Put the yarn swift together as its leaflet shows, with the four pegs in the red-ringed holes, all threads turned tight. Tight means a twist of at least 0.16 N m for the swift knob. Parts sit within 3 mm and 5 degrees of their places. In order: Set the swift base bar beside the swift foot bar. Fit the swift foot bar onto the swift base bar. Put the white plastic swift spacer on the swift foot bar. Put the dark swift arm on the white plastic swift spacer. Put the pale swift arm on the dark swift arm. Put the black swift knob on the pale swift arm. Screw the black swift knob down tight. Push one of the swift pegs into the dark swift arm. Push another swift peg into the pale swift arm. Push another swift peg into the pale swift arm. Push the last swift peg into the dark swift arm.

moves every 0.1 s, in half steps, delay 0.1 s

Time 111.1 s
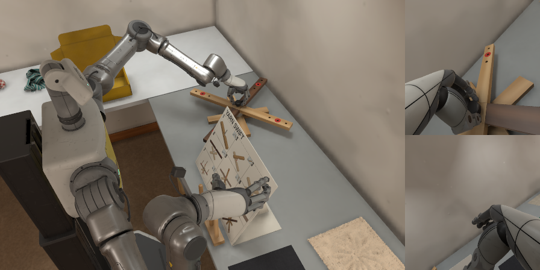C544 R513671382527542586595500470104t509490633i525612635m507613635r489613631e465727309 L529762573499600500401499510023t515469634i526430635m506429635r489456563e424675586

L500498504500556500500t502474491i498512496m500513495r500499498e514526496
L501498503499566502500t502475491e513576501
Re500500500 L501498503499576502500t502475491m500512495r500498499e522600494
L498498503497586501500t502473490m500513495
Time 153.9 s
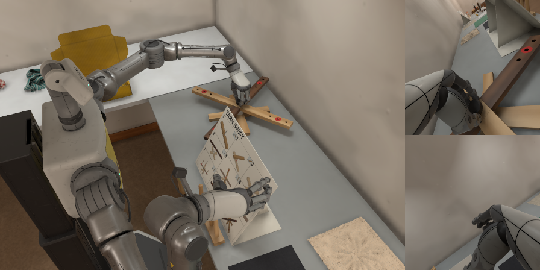C544 R513671382527543586595500470104t509490633i525612635m507613635r489613631e465726308 L531763577501600499443501582021t515469634i527430635m507433634r489453560e436696581

Lt498465485
Lt498473490i497516495m500510496
L493506500499496502500t499491498i499506499m500504499
L493504500499488502500t500501500i501500500m501500500e495492504
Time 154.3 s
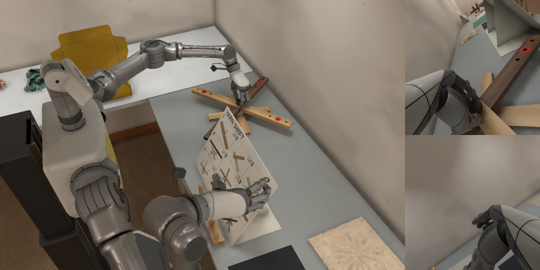C544 R513670382527543586595500470104t509490633i525612635m507613635r489613631e465726308 L531763577501600500443501582022t515469634i527429635m506433634r489453560e436696581

L493502500502484501500m501500500
L494502499502484501500i500499500m501499500
L494500499500490500500t500500499
Lt500502500i499497500m500498500
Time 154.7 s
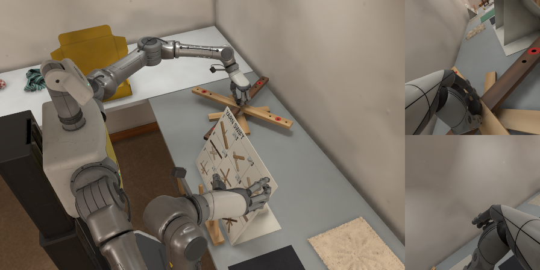C544 R513670382527543586595500470104t509490633i525612635m507613635r489613631e465726308 L531763577500600500433500575027t515471634i528427636m507430635r489453560e433693583

Lt499507500i499493500m500494500r500502503
L496498500t499508501i498491500m500490500r500503507
L496488500t499505500i499495500m500490500r500503507
L497478501i499500500m500496501r500501506
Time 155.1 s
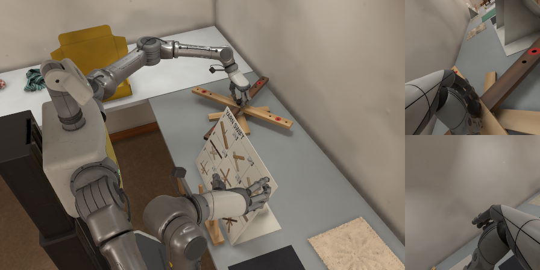C544 R513670382527543586595500470104t509490633i525612635m507613635r489613631e465726308 L530762577500600500433500575043t514478634i526419636m507420635r489456566e432693583

L497472501r500500504
L498474499m500502500r500500503
L498482499
hold
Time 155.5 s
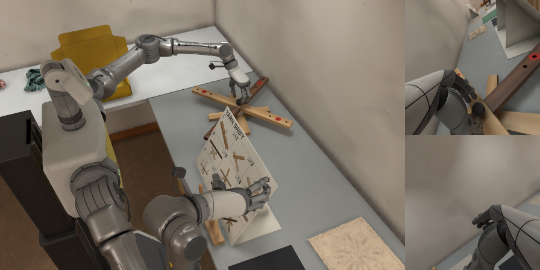C544 R513670382527543586595500470104t509490633i525612635m507613635r489613631e465726308 L530757577500600500433500574042t514478634i525420636m507420635r489456571e432691584

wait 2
Lt500501501i500498501m500501500
Lt499507502i499490502m499509496
Lt497518502i495479501m499524478
Lt496526500i493475499m500530458
